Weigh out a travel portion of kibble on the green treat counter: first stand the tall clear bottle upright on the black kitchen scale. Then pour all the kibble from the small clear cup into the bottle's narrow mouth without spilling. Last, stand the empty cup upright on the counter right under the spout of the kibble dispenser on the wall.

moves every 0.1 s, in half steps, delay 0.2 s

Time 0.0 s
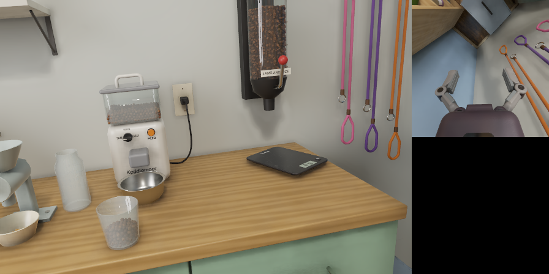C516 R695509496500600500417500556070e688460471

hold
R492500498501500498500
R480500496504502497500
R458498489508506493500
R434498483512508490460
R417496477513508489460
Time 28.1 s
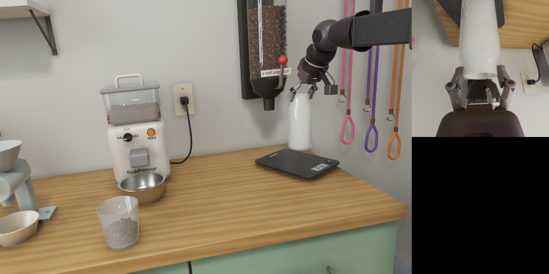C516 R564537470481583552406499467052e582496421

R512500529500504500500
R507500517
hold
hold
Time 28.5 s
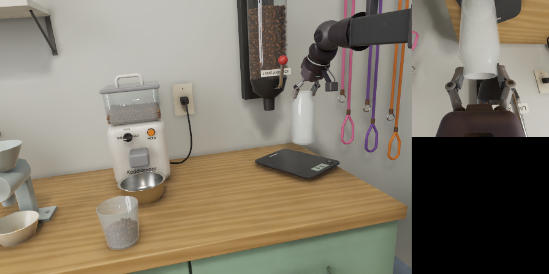C516 R569536480482583552405499470052e585496430

hold
R500504500
R500516500e499518497
R500534500e500532500
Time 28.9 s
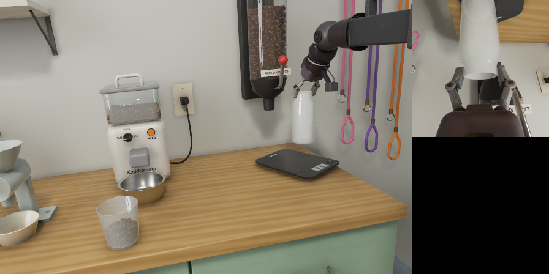C516 R569537481483583553405499470052e585496431

R500548500e499544502
R500556500e498546504
R500554500e499544502
R500546500e499544497
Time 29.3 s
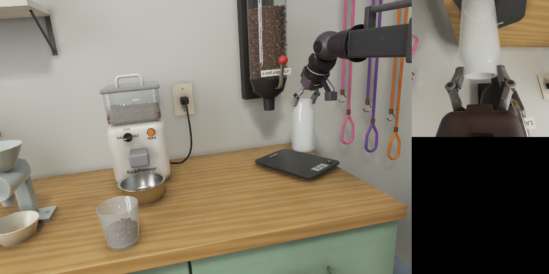C516 R569544481483584552405499470052e585502431

R500532500e501536494
hold
hold
hold
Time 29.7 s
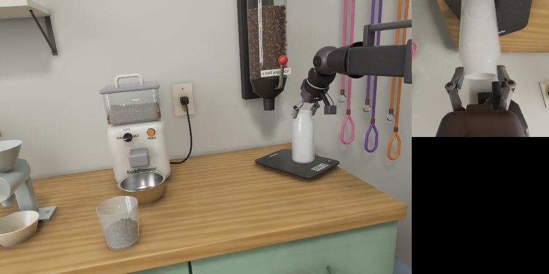C516 R569552481483583553405499470052e585511431

hold
R500498500500500500518
hold
hold
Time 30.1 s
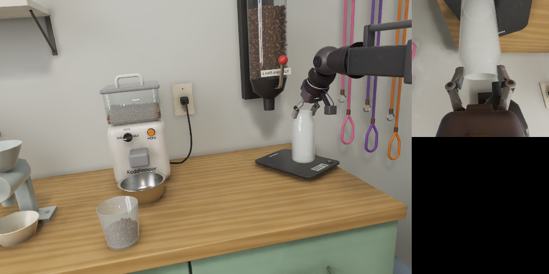C516 R569552481483583552405499470052e585512431

hold
hold
hold
hold
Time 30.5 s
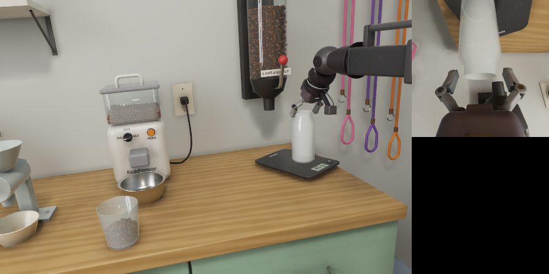C516 R569552481483583552405499470070e585512431

R504498488502500501500
R509496475506500501500
R518490449510500503500
R523484426513500505500
